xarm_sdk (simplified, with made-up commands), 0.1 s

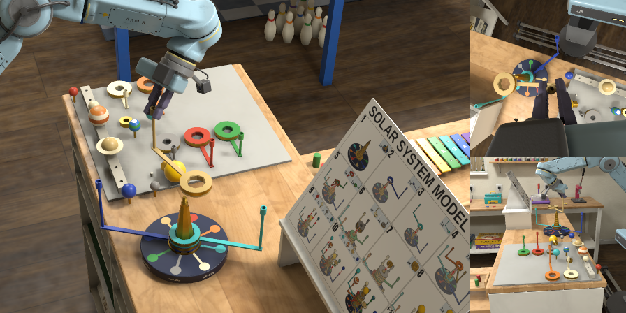R 561 -34 276, -56 -33 -76, -50 86 0, 12. Base. Camera 239 -1226 1236, 29 70 -66, 94 -35 4
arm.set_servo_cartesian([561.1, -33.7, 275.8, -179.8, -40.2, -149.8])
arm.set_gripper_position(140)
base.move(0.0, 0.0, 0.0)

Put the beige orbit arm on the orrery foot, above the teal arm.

arm.set_servo_cartesian([550.5, -33.2, 269.7, -180.2, -40.7, -155.1])
arm.set_gripper_position(1)
